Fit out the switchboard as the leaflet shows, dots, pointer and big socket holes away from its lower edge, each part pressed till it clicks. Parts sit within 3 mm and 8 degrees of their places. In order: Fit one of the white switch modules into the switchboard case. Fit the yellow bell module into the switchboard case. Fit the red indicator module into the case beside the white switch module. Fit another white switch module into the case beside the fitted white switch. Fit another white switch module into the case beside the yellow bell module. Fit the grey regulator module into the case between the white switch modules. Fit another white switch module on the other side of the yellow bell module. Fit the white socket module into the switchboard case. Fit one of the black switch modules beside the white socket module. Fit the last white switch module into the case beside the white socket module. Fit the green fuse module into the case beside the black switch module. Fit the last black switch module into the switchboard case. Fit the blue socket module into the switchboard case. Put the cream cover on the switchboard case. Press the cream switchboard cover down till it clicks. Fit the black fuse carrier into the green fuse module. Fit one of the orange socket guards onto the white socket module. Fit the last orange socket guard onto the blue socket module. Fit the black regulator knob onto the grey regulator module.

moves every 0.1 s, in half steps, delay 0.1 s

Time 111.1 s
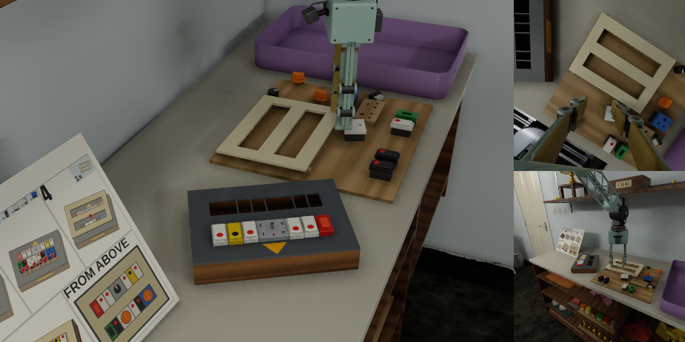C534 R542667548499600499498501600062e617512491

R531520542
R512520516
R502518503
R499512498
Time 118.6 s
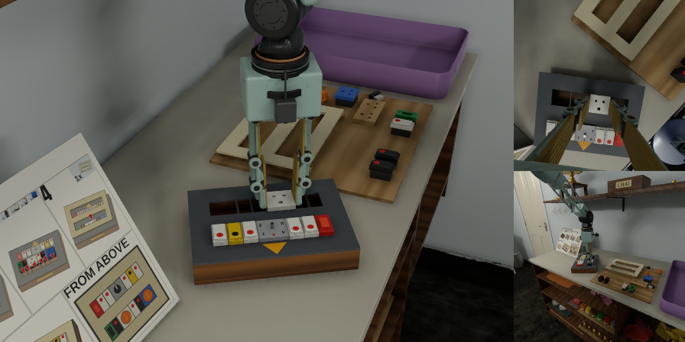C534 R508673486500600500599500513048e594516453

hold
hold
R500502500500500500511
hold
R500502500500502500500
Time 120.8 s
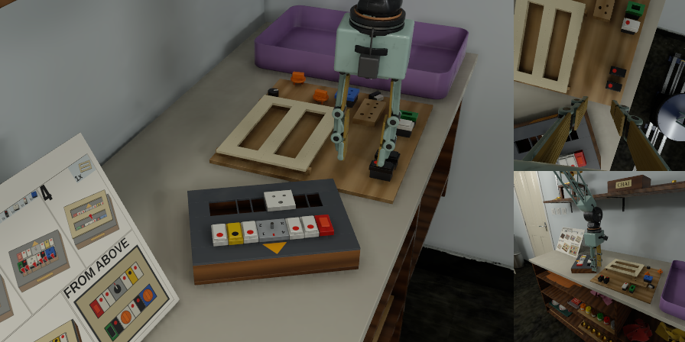C534 R549667512498600500595502470059e616495470

R547520530500514497500
R521520515502508496500
R508520504
R500512500
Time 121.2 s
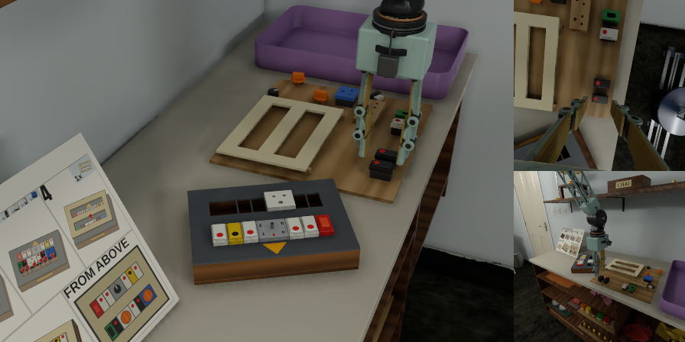C534 R557671518499600499592501461059e620495476

R500508500
hold
hold
hold
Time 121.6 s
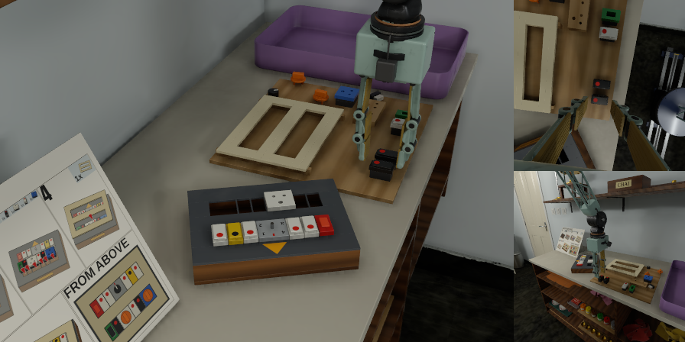C534 R557673518500600500592500461059e619496476

R500510500
R501522502
R501528502
R501524502
R500514500
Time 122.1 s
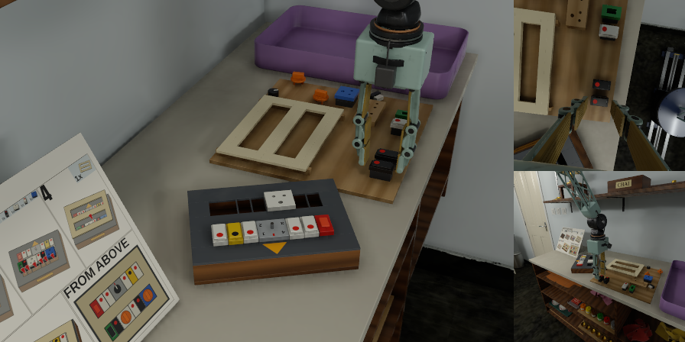C534 R557676518500600500592500461059e618499477

hold
R500500500
hold
R500500500498498501477
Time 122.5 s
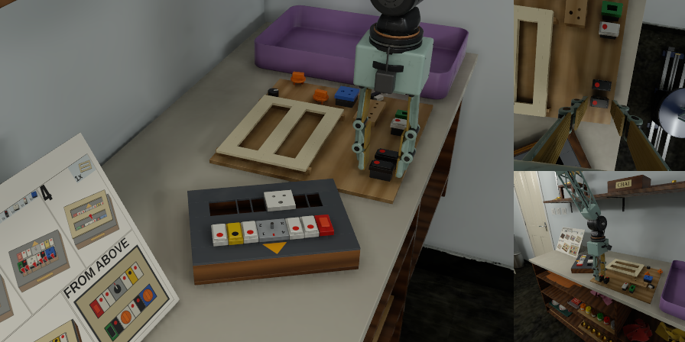C534 R557678518500600500592500461059e617500478

hold
R500500500500500500500
hold
R500500500
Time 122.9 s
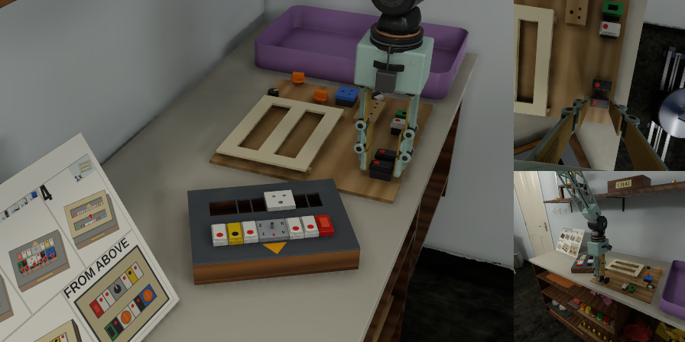C534 R557678518500600499592500462045e617500478

hold
hold
hold
R499482498500498500500
R494466495500492500500
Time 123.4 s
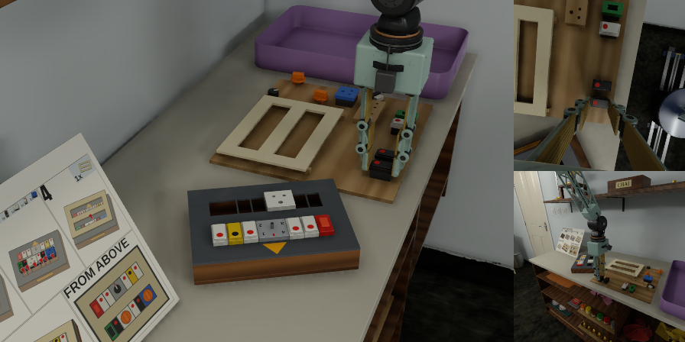C534 R557678518500600499592500462044e617500478

R481452484500474500500
R467458475499456498500
R457464469500442497500
R452470466500434500500
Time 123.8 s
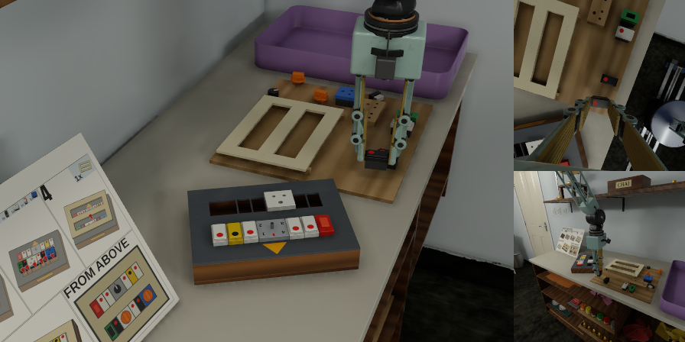C534 R553669514500600499599500483044e619495474

R453476463500430500500
R453482463498430501500
R454484464498430501500
R454488464498430501500
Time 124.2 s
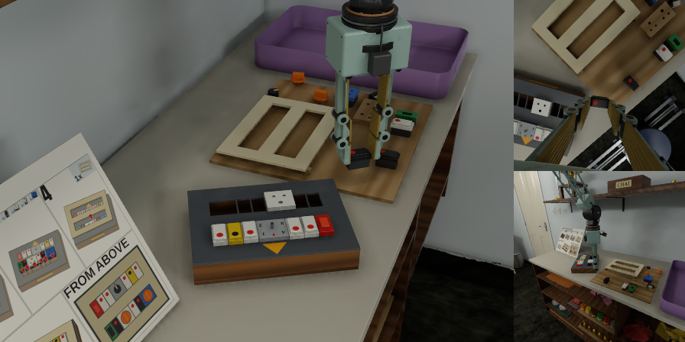C534 R543664507501600500594499534044e615495467

R454488464498428501500
R454492464498428501500
R454494464498430501500
R454496464501430502500
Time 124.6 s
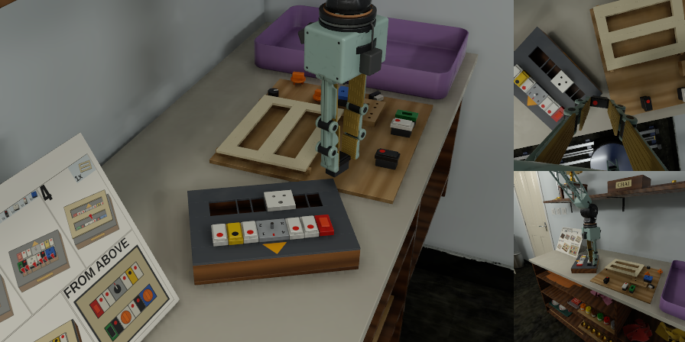C534 R534662499501600499565500576044e611497462

R457498465501430502500
R457500465500430503500
R456502468498432501500
R460504470498438501500
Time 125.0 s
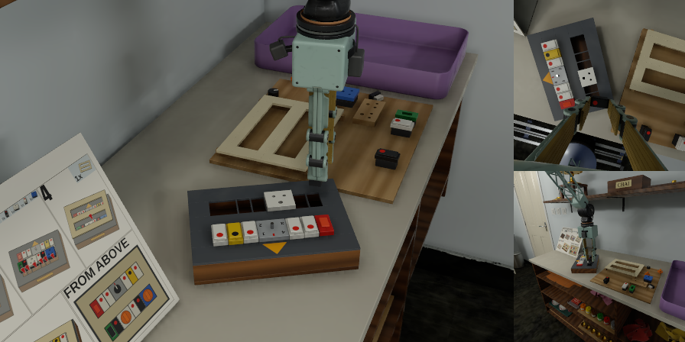C534 R524661492501600500519500598044e606499457

R471508477500454503500
R481514484500468503500
R488518491500484503500
R495518496
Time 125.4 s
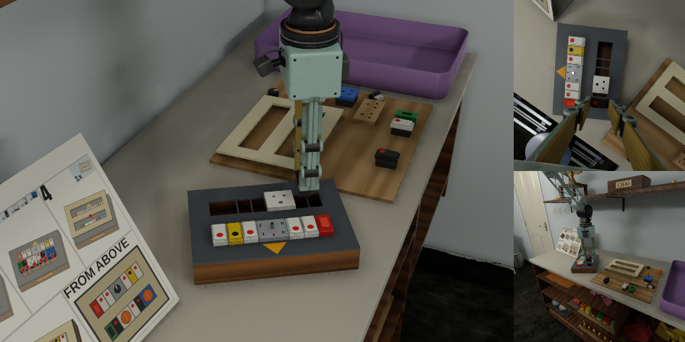C534 R519663488501600500488500599044e602503454

R500510500
R501504502500500500500
R500502500
R500502500
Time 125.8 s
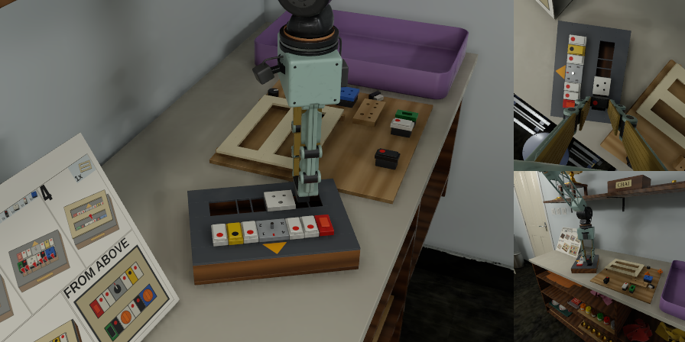C534 R519666488501600500487500599044e601504454

hold
hold
R500500500
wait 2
R498502501
R498504501500498503500
R498506501
